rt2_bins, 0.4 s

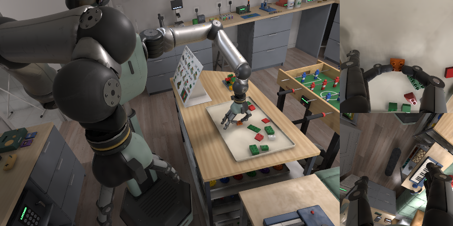R 632 -263 1284, 0 0 -100, 0 100 0, 126, tips 0 -75 145, 23 74 147, 0 74 147, -23 74 147. L 396 475 822, -1 0 -100, 61 79 -1, 17, tips 0 20 129, 23 -86 142, 0 -15 131, -23 -84 142. Base. Camera 870 -324 1631, -65 47 -60, 68 71 -17

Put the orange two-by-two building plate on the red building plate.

0 128 128 128 128 128 128 0 128 128 128 128 128 128 128 128 128 128 128 128 109 152 157 128 128 130 251 128 128 128 128 128 128 128 128 128 128 128 128 128 128 128
